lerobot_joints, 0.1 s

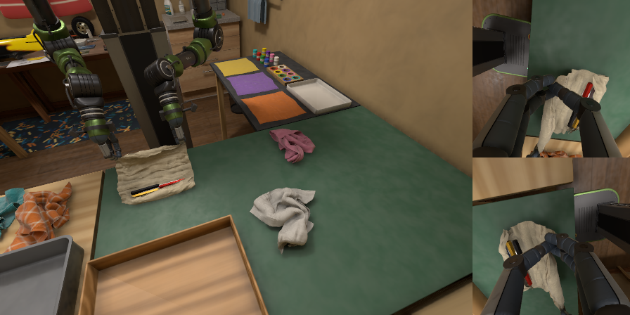R joints -19 -29 120 -18 -55 -151, 336 -161 101, 0 0 -100, -100 6 0, 0, tips 0 -3 144, 12 -1 145, -12 4 148. L joints -41 -22 116 -30 -67 -128, 334 69 101, 0 0 -100, 99 10 0, 0, tips 0 5 144, 12 -3 147, -12 2 146. Torso joints 737. Base. Camera 986 84 600, -69 21 -70, 32 95 -4
{"right_j1.pos": -19.5, "right_j2.pos": -28.9, "right_j3.pos": 120.4, "right_j4.pos": -18.2, "right_j5.pos": -54.9, "right_j6.pos": -151.4, "right_grip.pos": 0, "right_thumb_x.pos": 0.0, "right_thumb_y.pos": -3.4, "right_thumb_z.pos": 144.2, "right_index_x.pos": 11.5, "right_index_y.pos": -1.2, "right_index_z.pos": 145.2, "right_middle_x.pos": -11.5, "right_middle_y.pos": 4.2, "right_middle_z.pos": 147.6, "left_j1.pos": -40.8, "left_j2.pos": -21.5, "left_j3.pos": 115.8, "left_j4.pos": -30.2, "left_j5.pos": -67.4, "left_j6.pos": -128.3, "left_grip.pos": 0, "left_thumb_x.pos": 0.0, "left_thumb_y.pos": 5.0, "left_thumb_z.pos": 144.2, "left_index_x.pos": 11.5, "left_index_y.pos": -3.5, "left_index_z.pos": 147.0, "left_middle_x.pos": -11.5, "left_middle_y.pos": 1.8, "left_middle_z.pos": 145.5, "t1.pos": 737.4, "forward.pos": 0.0, "left.pos": 0.0, "turn_left.pos": 0.0}

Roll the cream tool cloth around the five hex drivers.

{"right_j1.pos": -20.4, "right_j2.pos": -30.0, "right_j3.pos": 124.2, "right_j4.pos": -18.9, "right_j5.pos": -58.2, "right_j6.pos": -150.3, "right_grip.pos": 0, "right_thumb_x.pos": 0.0, "right_thumb_y.pos": 20.8, "right_thumb_z.pos": 128.6, "right_index_x.pos": 11.5, "right_index_y.pos": -19.4, "right_index_z.pos": 134.4, "right_middle_x.pos": -11.5, "right_middle_y.pos": -20.3, "right_middle_z.pos": 133.9, "left_j1.pos": -41.1, "left_j2.pos": -22.0, "left_j3.pos": 119.4, "left_j4.pos": -29.8, "left_j5.pos": -70.4, "left_j6.pos": -129.8, "left_grip.pos": 0, "left_thumb_x.pos": 0.0, "left_thumb_y.pos": -19.5, "left_thumb_z.pos": 128.7, "left_index_x.pos": 11.5, "left_index_y.pos": 19.0, "left_index_z.pos": 134.3, "left_middle_x.pos": -11.5, "left_middle_y.pos": 19.5, "left_middle_z.pos": 134.7, "t1.pos": 737.4, "forward.pos": 0.0, "left.pos": -0.3, "turn_left.pos": 0.0}
